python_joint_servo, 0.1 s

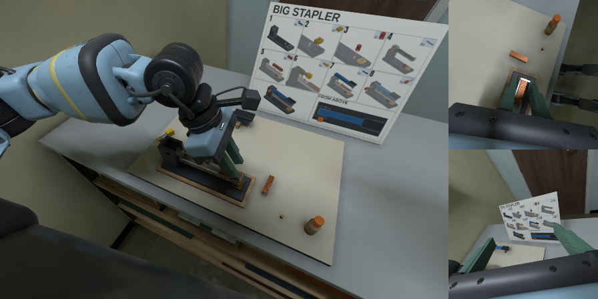R joints 100 62 -16 129 75 -84 -131, 491 -280 1194, 85 36 -38, 28 -93 -25, 110. L joints 114 41 -78 120 -85 72 -14, 432 61 898, -2 -46 -89, -100 3 0, 25. Torso joints 338. Base. Head 16 51. Camera 209 21 1232, 60 17 -78, 27 -96 0
right.servo_j([1.753, 1.076, -0.287, 2.260, 1.313, -1.464, -2.281])
right.gripper.move(0.110)
left.servo_j([1.986, 0.712, -1.366, 2.094, -1.491, 1.261, -0.243])
left.gripper.move(0.025)
torso.move(0.338)
base.move(0.000, 0.000, 0.000)
head.move(0.275, 0.896)

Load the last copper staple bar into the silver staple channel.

left.servo_j([2.015, 0.675, -1.387, 2.168, -1.641, 1.251, 0.150])
